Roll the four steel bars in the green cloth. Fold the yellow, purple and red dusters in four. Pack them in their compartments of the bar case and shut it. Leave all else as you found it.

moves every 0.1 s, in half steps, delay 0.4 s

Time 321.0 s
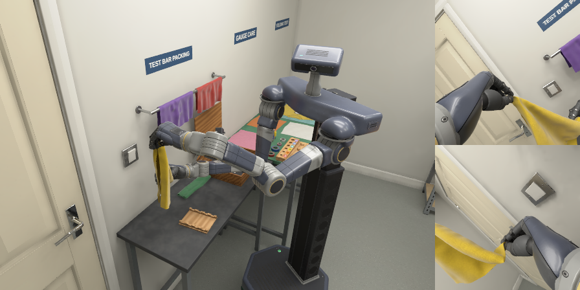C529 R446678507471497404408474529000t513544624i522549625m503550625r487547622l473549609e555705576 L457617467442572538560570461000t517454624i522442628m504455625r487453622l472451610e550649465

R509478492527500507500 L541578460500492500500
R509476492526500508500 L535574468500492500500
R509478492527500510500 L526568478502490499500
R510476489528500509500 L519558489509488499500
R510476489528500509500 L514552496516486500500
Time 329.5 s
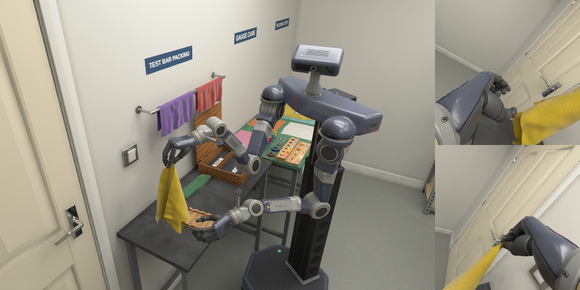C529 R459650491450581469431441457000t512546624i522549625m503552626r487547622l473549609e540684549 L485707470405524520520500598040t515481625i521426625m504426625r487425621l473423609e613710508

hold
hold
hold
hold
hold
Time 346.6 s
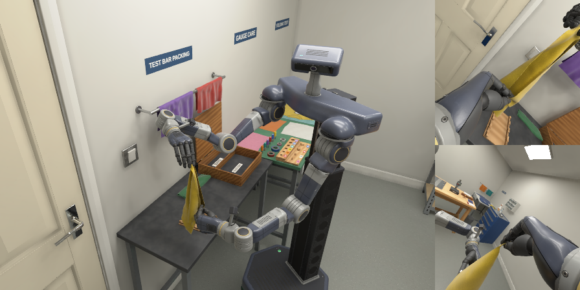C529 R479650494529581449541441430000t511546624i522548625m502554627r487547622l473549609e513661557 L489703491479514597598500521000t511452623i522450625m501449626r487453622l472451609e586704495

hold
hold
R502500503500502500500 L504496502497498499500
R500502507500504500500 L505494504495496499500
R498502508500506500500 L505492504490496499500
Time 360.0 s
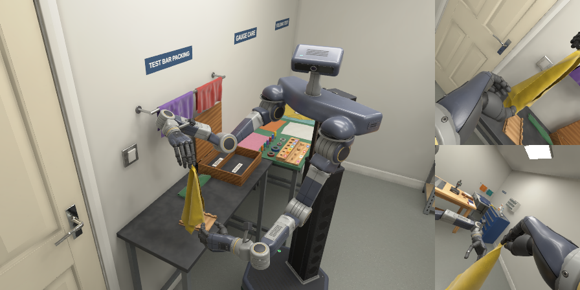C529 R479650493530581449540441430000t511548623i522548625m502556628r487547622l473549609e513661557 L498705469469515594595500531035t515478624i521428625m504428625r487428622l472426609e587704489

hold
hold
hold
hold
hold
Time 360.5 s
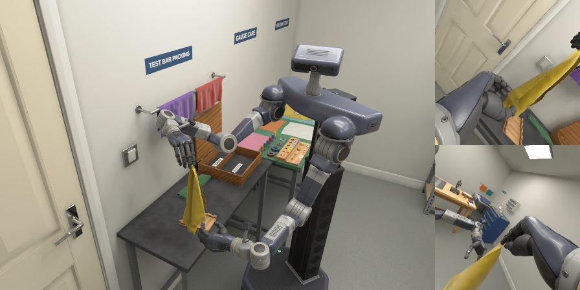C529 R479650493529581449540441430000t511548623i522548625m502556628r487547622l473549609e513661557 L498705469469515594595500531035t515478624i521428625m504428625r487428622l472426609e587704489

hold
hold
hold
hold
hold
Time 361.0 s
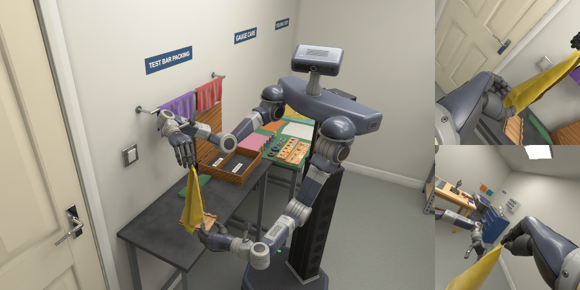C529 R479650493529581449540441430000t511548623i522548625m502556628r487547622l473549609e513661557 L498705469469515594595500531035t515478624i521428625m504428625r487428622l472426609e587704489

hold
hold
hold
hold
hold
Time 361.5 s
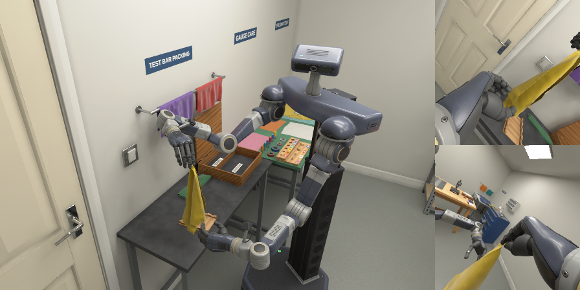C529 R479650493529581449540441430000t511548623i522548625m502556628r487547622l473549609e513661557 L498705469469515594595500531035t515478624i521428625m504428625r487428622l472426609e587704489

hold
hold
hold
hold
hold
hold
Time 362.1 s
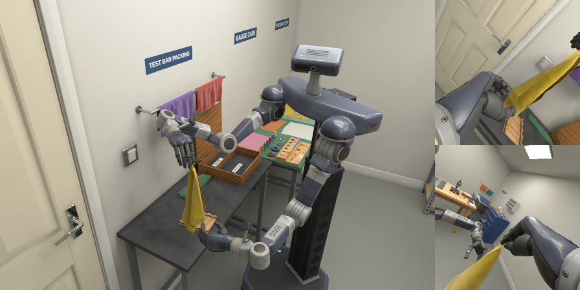C529 R479650493529581449540441430000t511548623i522548625m502556628r487547622l473549609e513661557 L498705469469515594595500531035t515478624i521428625m504428625r487428622l472426609e587704489

hold
L505496509
L506494515498498501500
L506492522
L509492527499496498500t500499500i500501500r500501500l500501500
L508492530499496498500m500501500
L508494533500496500500m500500501
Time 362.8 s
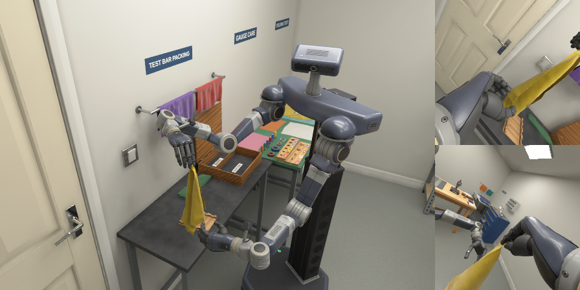C529 R479650493529581449540441430000t511548623i522548625m502556628r487547622l473549609e513661557 L498705470469515594595500531035t515478624i521428625m504428625r487428622l472426609e588704489

L506494534498494501500m500501500
L503496533498494501500i500501500r500501500l500501500
L502496531500496500500t500499500m500502500
L502496531500496500500m500501500r500501500l500501500
L500496532498494501500t500495499i500503499m500501499l500501500
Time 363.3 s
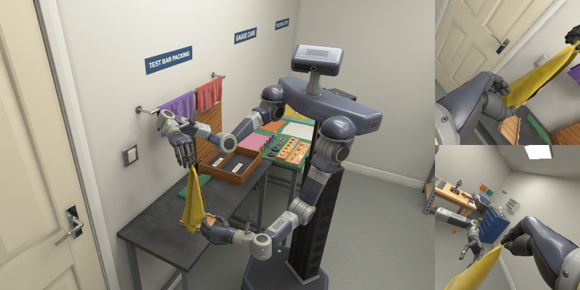C529 R479650494530581449540441430000t511548623i522548625m502556628r487547622l473549609e513661557 L499703477466516593594500535033t515477624i521429625m504429625r487429622l472426609e593707495

L498498532t500499500i500501500m500501500
L495500531500498500500
L492502530
L491506528
L488506528
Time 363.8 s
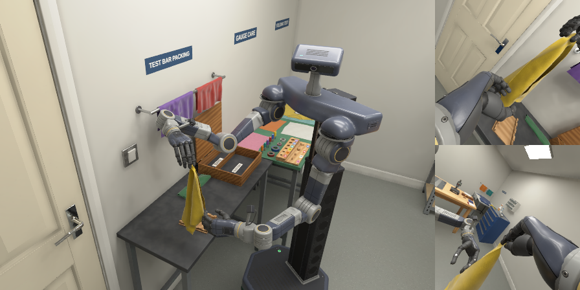C529 R479650493530581449540441430000t511548623i522548625m502556628r487547622l473549609e513661557 L499703486461518590592500540028t515474624i521431625m504430625r487430622l472428609e602709500

L488506530
L489504529
L490504527
L493504523
L495504519
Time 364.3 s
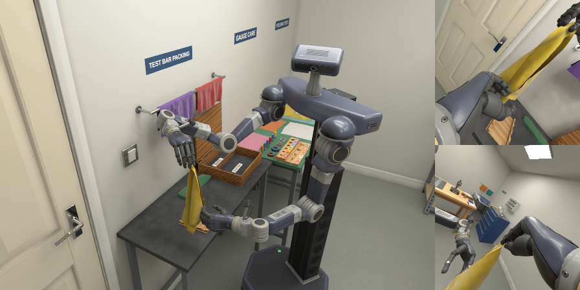C529 R479650494530581449540441430000t511548623i522548625m502556628r487547622l473549609e513661557 L496704492460517590592500540029t515475624i521431625m504431625r487430622l472428609e604710501

L496502514
L499500510
hold
hold
hold
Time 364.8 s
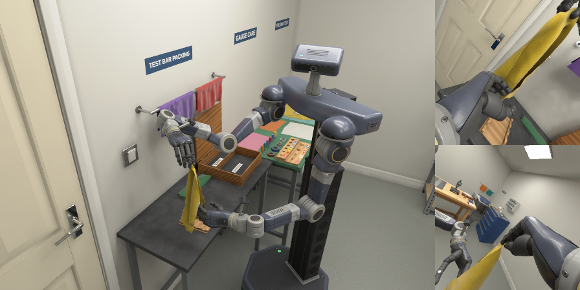C529 R479650494529581449540441430000t511548623i522548625m502556628r487547622l473549609e513661557 L493705499460517590592500540029t515475624i521431625m504431625r487430622l472428609e605710502

hold
hold
hold
hold
hold
hold
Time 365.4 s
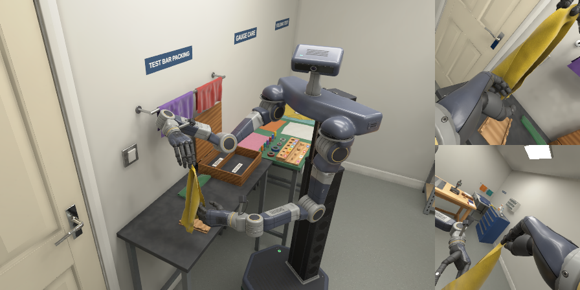C529 R479650494530581449540441430000t511548623i522548625m502556628r487547622l473549609e513661557 L493705500460517590592500540029t515475624i521431625m504431625r487430622l472428609e605710502

hold
hold
hold
hold
hold
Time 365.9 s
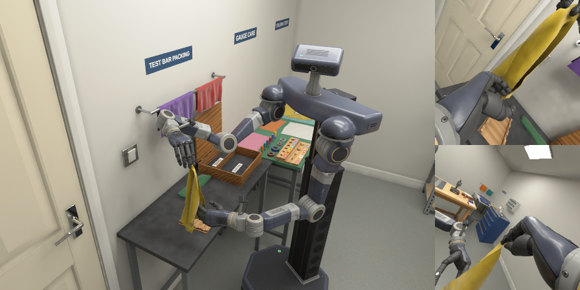C529 R479650494530581449540441430000t511548623i522548625m502556628r487547622l473549609e513661557 L493705500460517590592500540029t515475624i521431625m504431625r487430622l472428609e605710502

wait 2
L500496500t500498500i500502500m500501500r500507500l500507500
L499494498t501490498i500506499m500503499
L499496498t500498500i500502500m500502500r500505500l500504500
L497498499t501490498i500506499m500504499r500503500l500503500
L497498499t500501501i500502500m500502500
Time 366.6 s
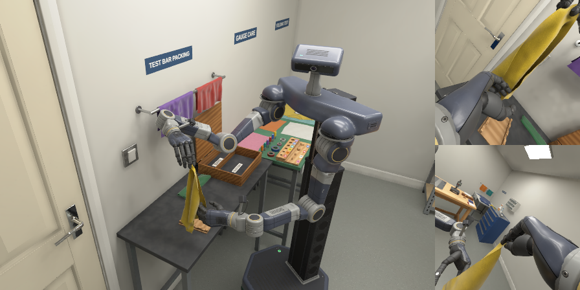C529 R479650494529581449540441430000t511548623i522548625m502556628r487547622l473549609e513661557 L493705500460517590592500540029t515475624i521431625m504431625r487430622l472428609e605710502

L496498498500498500500t500499501i500504500m500504500r500504500l500504500
L496498498t499500502i500503501m500504501
L496498500t500497500m500504500r500504500l500504500
L496498500t500495500i500505500m500505500
L497500499t500494498i500503499m500502499r500504500l500505500
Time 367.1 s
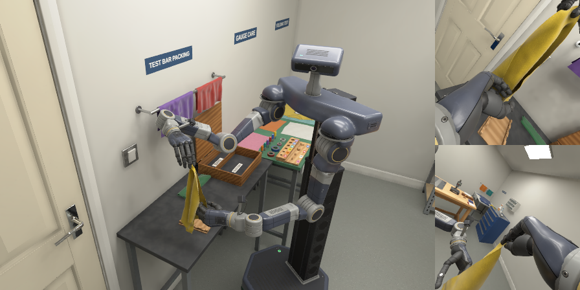C529 R479650494530581449540441430000t511548623i522548625m502556628r487547622l473549609e513661557 L492705499460517590591500540016t516468624i521437625m504435625r487438622l472436609e604709501

L497500499t501483494i500509497m500504498r500504500
L497498499t500496500i500505500m500505500r500506500l500506500
Lt499501502i500502501m500503501r500506500l500506500
Lt500508502i500497500m500503501r500506500l500506500
Lm500504501r500505499l500505500
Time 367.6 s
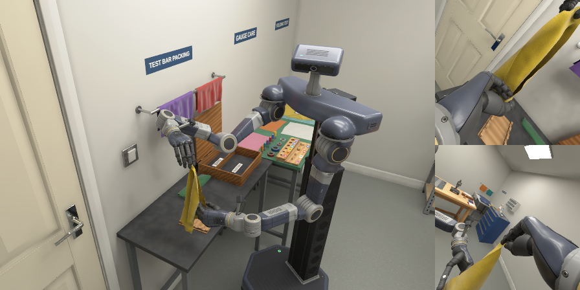C529 R479650494529581449540441430000t511548623i522548625m502556628r487547622l473549609e513661557 L490705499460517590591500541007t515464624i521443625m504441625r487443622l472441610e602709501

Lm500505500
Lm500505500
Lt500497499m500502499r500498500l501499499
Lt502482494i499508498m500504498l500497500
Lt500497500i500502500m500503500r500501500l500500499
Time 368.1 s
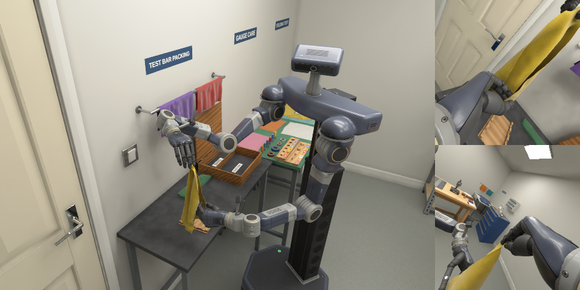C529 R479650494530581449540441430000t511548623i522548625m502556628r487547622l473549609e513661557 L490705498460517590591500541004t515464624i521443625m504446626r487451622l472450610e602709501

Lt499499502i500502501l500501500
Lt500496499i500502499m500502499r500501500l500501500
Lt502479491i499512496m501507496r501501500l500501500
Lt504466481i499519491m501512493
Lt504465480i499520491
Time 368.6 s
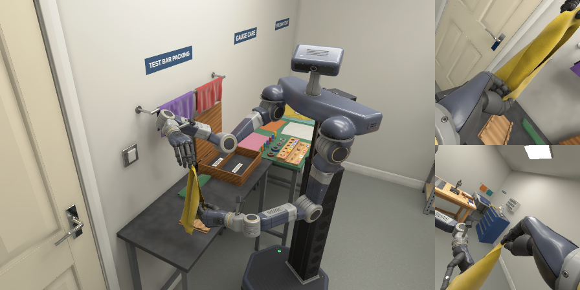C529 R479650494530581449540441430000t511548623i522548625m502556628r487547622l473549609e513661557 L490705498460517590591500541000t516460623i521444625m504452626r487452621l472450609e602709501

hold
Lm500511494
hold
hold
hold
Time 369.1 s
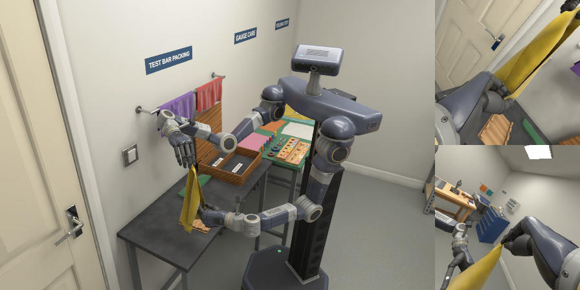C529 R479650494530581449540441430000t511548623i522548625m502556628r487547622l473549609e513661557 L490705499460517590591500541000t515459624i518445625m505453625r488453621l472451609e602709501

hold
hold
Lt502472483i502523490
hold
hold
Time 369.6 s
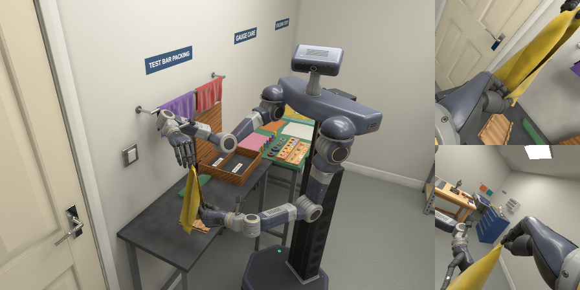C529 R479650494530581449540441430000t511548623i522548625m502556628r487547622l473549609e513661557 L490705499460518590591500541000t516457623i518444625m504456624r488453621l472451609e602709501

Lm500503498
hold
hold
hold
hold
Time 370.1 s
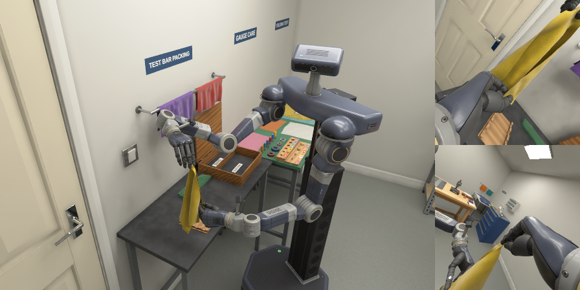C529 R479650494529581449540441430000t511548623i522548625m502556628r487547622l473549609e513661557 L490705498460517590591500541000t519452621i518442626m505461621r488454621l472451609e602709501

hold
hold
hold
hold
hold
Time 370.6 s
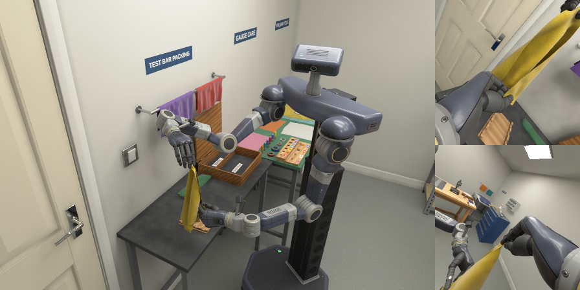C529 R479650494530581449540441430000t511548623i522548625m502556628r487547622l473549609e513661557 L490705498460517590591500541000t520452621i519442626m505460622r488454621l472451609e602709501

hold
hold
hold
hold
hold
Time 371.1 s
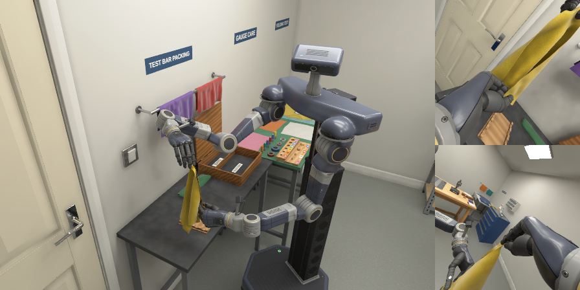C529 R479650494530581449540441430000t511548623i522548625m502556628r487547622l473549609e513661557 L490705499460517590591500541000t520452621i519442626m505460622r488454621l472451609e602709501

hold
hold
hold
hold
hold
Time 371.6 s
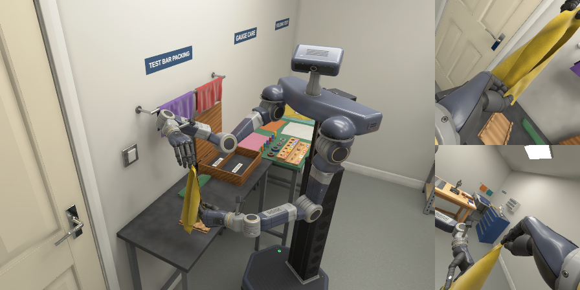C529 R479650494530581449540441430000t511548623i522548625m502556628r487547622l473549609e513661557 L490705499460517590591500541000t520452621i519442626m505460622r488454621l472451609e602709501

hold
hold
hold
hold
hold
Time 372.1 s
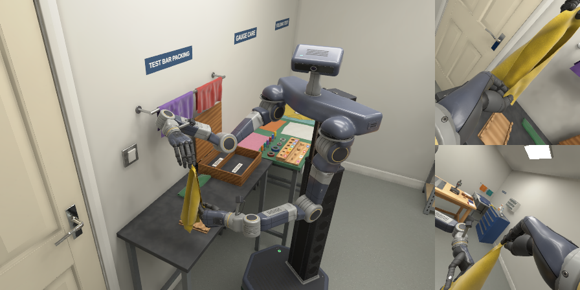C529 R479650494530581449540441430000t511548623i522548625m502556628r487547622l473549609e513661557 L490705499460517590591500541000t520452621i519442626m505460622r488454621l472451609e602709501

R502502503500502500500 L503496501497500499500
R500504507500504500500 L503492501495498499500
R498502508500506500500 L503490501492496498500
R494500510500510500500 L504490502490496499500
R494500513500512500500 L506490503487496498500
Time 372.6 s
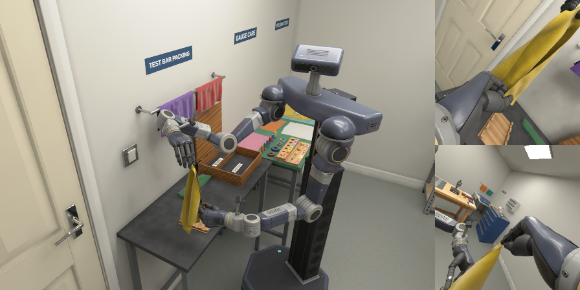C529 R479650494529581449540441430000t511548623i522548625m502556628r487547622l473549609e513661557 L490705498460518590591500541000t520452621i519442626m505460622r488454621l472451609e602709501

R492500514500512500500 L506490503485494497500
R490500515500514500500 L508488502484492496500
R489500516500514500500 L508488502482492497500
R489502516500514500500 L508488502483492498500
R488502514501514502500 L507488500483492498500
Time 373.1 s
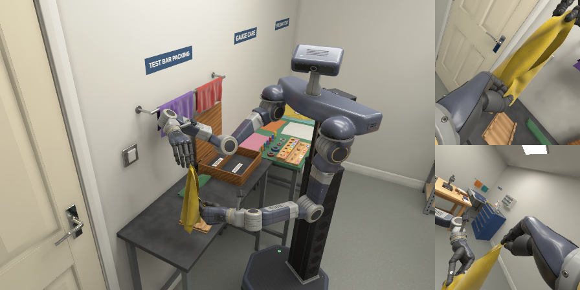C529 R477651496525581447534442427000t511548623i522548625m502556628r487547622l473549609e514664558 L490703498457527586590502544000t520452621i519442626m505460622r488454621l472451609e603709501

R488502514501516502500 L508488502482494497500
R489502516500516500500 L508488502484494496500
R487504517500514500500 L510488501484492496500
R487504517500514500500 L510488501483492498500
R489504516500514500500 L508486502483494498500
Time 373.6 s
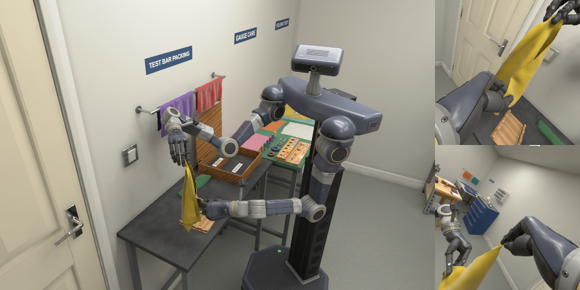C529 R473652499518581445524442422000t511548623i522549625m502556628r487547622l473549609e515668560 L492700498452542577586507550000t520452621i519442626m505460622r488454621l472451609e606710502

R489506516500514500500 L508486502482494497500
R487508517500516500500 L510486501482492497500
R487508517500516500500 L510488501484492496500
R489510516503514501500 L509486499484494496500
R489510516503514501500 L507484500483494498500
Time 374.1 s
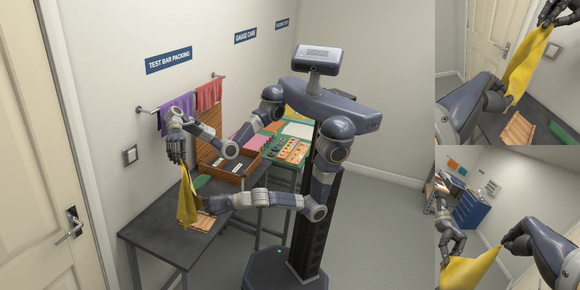C529 R468653503510581443513442420000t511548623i522549625m502556628r487547622l473549609e516672561 L494698498449555566583513554000t520452621i519442626m505460622r488454621l472451609e608710502

R489510516500514500500 L508486502483492498500
R489510516500516500500 L508486502482492497500
R489512516500516500500 L507486500482492497500
R489514516500514500500 L507484500482492497500
R489514516500514500500 L505484501482494497500
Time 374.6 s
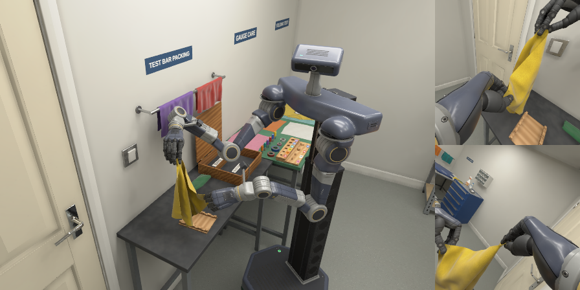C529 R464656508501582443501443418000t511548623i522549625m502556628r487547622l473549609e518677564 L496694497446567551579520557000t520452621i519442626m505460622r488454621l472451609e608710502

R490516515500516500500 L506486503484494496500
R490516515501516502500e515516498 L505486501485492497500
R492516514501514502500 L504486502483492498500
R494516513500514500500 L504486502482494497500
R494518513500516500500 L504486502482494497500
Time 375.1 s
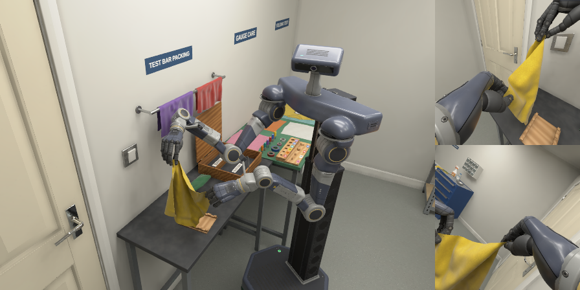C529 R460660512494582443490443419000t511548623i522549625m502555628r487547622l473549609e521681565 L497691497446576537577527558000t520452621i519442626m505460622r488453621l472451609e606710502

R494518513500516500500 L503486505482492497500
R492518514502514499500 L502486503482492497500
R494518513502514499500 L502486503484492496500
R495518512500514500500 L502488503484492496500
R495518512501516502500 L501490506483494498500
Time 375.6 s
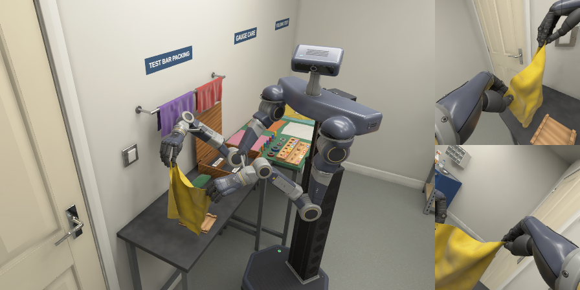C529 R457665516486582445479443421000t511548623i522549625m502555628r487547622l473549609e525686566 L498688496446582520574534559000t520452621i519442626m505460622r488454621l472451609e602709503

R495518512501516502500 L500490504483494498500
R496518509500514500500 L500490504482492497500
R496518509500514500500 L500490507482492497500
R497518511500514500500 L499490505482492497500
R499518510500514500500 L499492505484494496500
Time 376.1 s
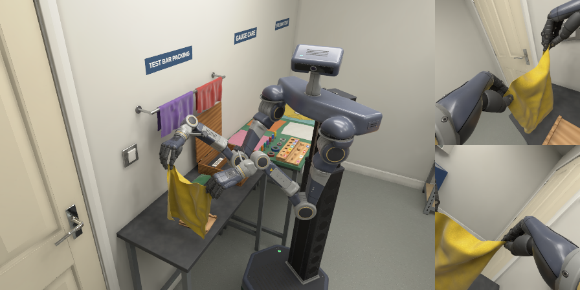C529 R454670519478583448467444424000t511548623i522550625m502556628r487547622l473549609e530690568 L497685497448585503571541558000t520452621i519442626m505460622r488454621l472451609e598709504

R498518508500516500500 L499492505485494497500
R496518509500516500500 L499494505483492498500
R496516509501514502500 L499496505482492497500
R499514510501514502500 L499494505485494497500
R500512507500512500500t509533480 L500494507487494498500
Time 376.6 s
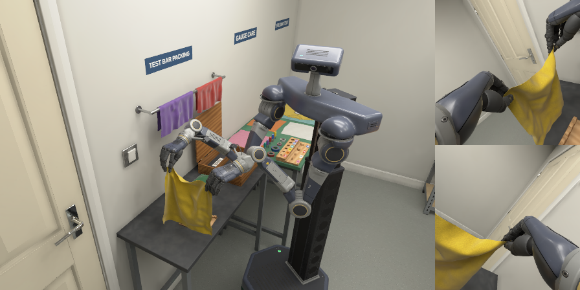C529 R452676522471583451458444429000t511548623i522550625m502556628r487547622l473549609e535695569 L497683497451586486568548555000t520451621i519442626m505460622r488454621l472451609e594708506

R499510505500510500500 L500496504487494498500
R499508505500508500500 L501498502490496499500
R499506505500506500500 L501498502493498500500
hold
hold
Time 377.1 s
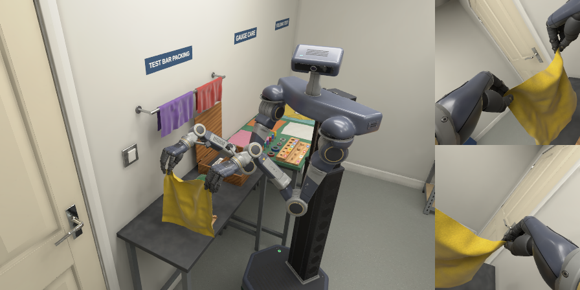C529 R451680524465583455449444435000t511548623i522550626m502555628r487547622l473549609e540698570 L496682498455584470566554552000t520451621i519442626m505460622r488454621l472451609e591707507

hold
hold
hold
R503498498
hold
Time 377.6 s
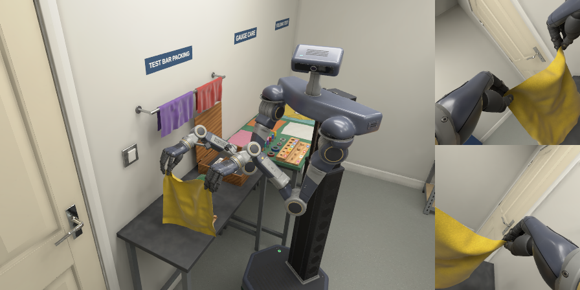C529 R450681525464583457447444437000t511548623i522550626m502555628r487547622l473549609e542699571 L496681498456583466566556551000t520451621i519442626m505460622r488454621l472451609e590706507

hold
hold
hold
hold
hold
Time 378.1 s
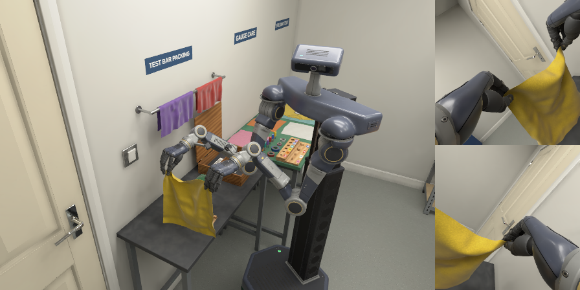C529 R450681525464583457447444437000t511548623i522550626m502555628r487547622l473549609e542699571 L496681498456583466566556551000t520451621i519442626m505460622r488454621l472451609e590706507

hold
R499504503 L501504502
R496510505 L499510505
R492514510 L496516509
R490516511 L495520508
R492520510502500499500 L496520505
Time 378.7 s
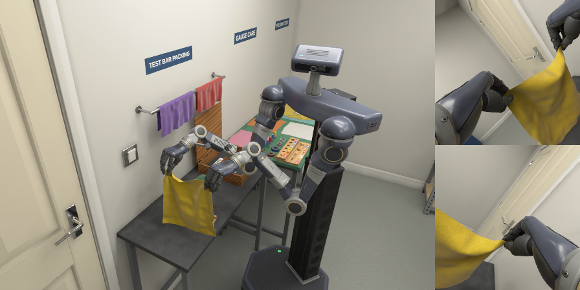C529 R450681525464583457447444437000t511548623i522550626m502555628r487547622l473549609e542699571 L496681498456583466566556551000t520451621i519442626m505460622r488454621l472451609e590706507

R494522506 L497520502
R495518496 L495518496
R496516489 L494518485
R493514481501500502500 L491514477
R489514477 L490512476i501524489
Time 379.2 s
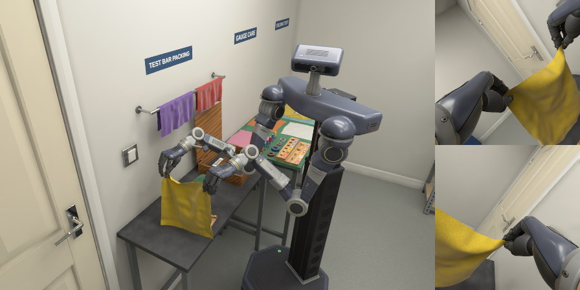C529 R447686527465583457447444436000t511548623i522550626m502555628r487547622l473549609e542700572 L494686500456583466566556551000t520451621i519442626m505460622r488454621l472451609e592707507

R489512477 L490512478
R490510478 L490512478
R490510478 L490510478
R490510478 L490510478m500503498
R490512478 L490512478
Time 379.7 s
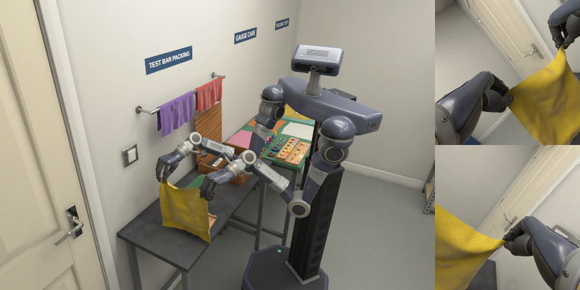C529 R444691523464583458447445436000t511548623i522550626m502555628r487547622l473549609e542700572 L491691495456583466566556551000t521451621i519442626m505460622r488454621l472451609e594707506

R491512480 L491514480
R492514482 L492516482
R492516482 L493518483
R493518481 L493516483
R494518482 L493518483t500476485
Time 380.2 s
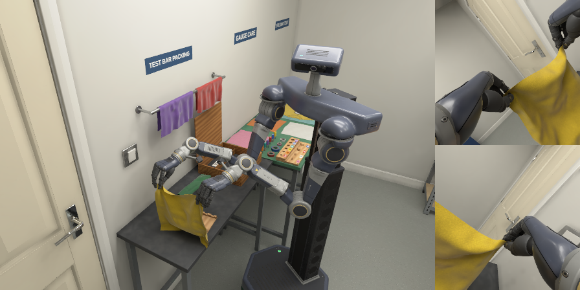C529 R441695517464583458447445436000t511548623i522550626m502555628r487547622l473549609e540698570 L488694489456583466566556551000t521450621i520441626m505463620r488454621l472451609e594708505

R493518483 L492520482
R493518483 L493518483
R491518484 L493518483
R493518483 L491518484
R493518483 L493518483
